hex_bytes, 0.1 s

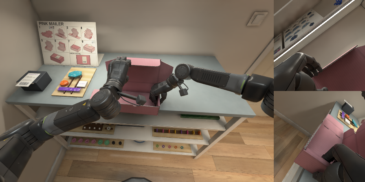R 108 523 410, 3 100 -4, -100 3 9, 3, tips 15 36 125, 21 53 126, 4 54 125, -13 53 122, -27 53 109. L -41 331 435, 13 62 77, -9 78 -61, 37, tips 15 -20 124, 21 -73 125, 4 -71 124, -13 -74 122, -27 -76 109. Base. Head 2 45. Camera 1409, 0 72 69, 100 0 0

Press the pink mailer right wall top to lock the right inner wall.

800800800800800800FFF80080080080080080080080080080080080080080080083887E7747797E37E88E07FF8128008007ED8008007E88068007F38008007ED800800800800800800
